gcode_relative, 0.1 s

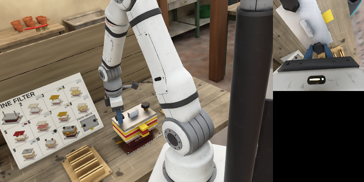R 396 -187 153, 1 0 -100, -55 84 0, 37. Base. Camera -66 512 771, 39 -76 -52, -91 -38 -14

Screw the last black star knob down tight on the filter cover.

G91 G1 X0.0 Y0.0 Z0.0 A-0.1 B0.0 C-11.4 S27.6
